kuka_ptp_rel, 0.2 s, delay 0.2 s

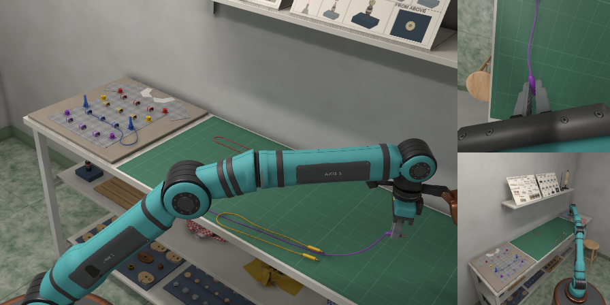R joints 41 39 43 1 98 11, 783 -617 164, 0 1 -100, 78 63 1, 9. Base. Camera -240 -1155 1054, 54 65 -53, 78 -62 4

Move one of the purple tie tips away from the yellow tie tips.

PTP_REL {A1 0.47, A2 1.08, A3 1.28, A4 -0.09, A5 -2.35, A6 1.18}
GRIP(0.0)
